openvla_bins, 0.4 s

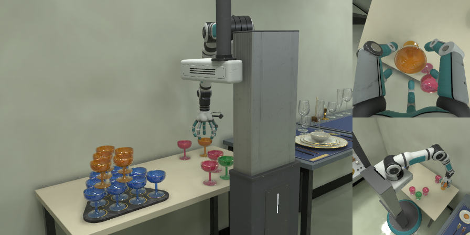R 172 105 2103, 3 98 20, -95 9 -30, 101, tips 0 -59 147, 55 -18 146, 34 47 146, -34 47 147, -56 -18 147. Base. Camera 1398, -3 -98 -20

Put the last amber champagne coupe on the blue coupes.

128 128 128 128 128 128 163 128 128 128 128 128 128 128 128 128 128 128 128 128 128 128 128 128 128
